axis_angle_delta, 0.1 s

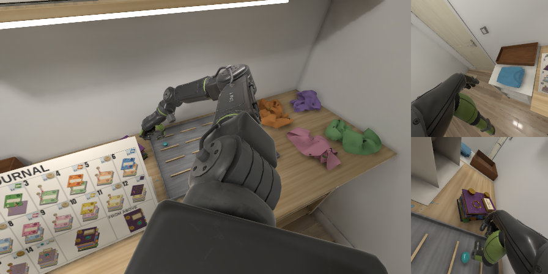R 407 -565 49, 1 5 -100, 90 44 3, 13, tips 17 28 106, 18 67 108, 6 44 74, -10 40 66, -22 40 59. L 497 221 524, 0 0 -100, -100 0 0, 96, tips 15 12 123, 21 -106 124, 4 -106 125, -13 -107 122, -28 -104 102. Base. Head -75 45. Camera 43 -81 623, 18 -69 -70, -97 -26 0

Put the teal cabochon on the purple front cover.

right position: -2.4 -1.4 -1.0; rotation: -0.13 0.00 0.99 12.8; gripper: 1.4; thumb: 0.0 -0.1 0.0; index: 0.0 0.0 0.0; middle: 0.0 0.0 0.0; ring: 0.0 0.1 0.0; little: 0.0 0.0 0.0
left position: 0.0 0.0 0.0
base: 0.0 0.0 0.0
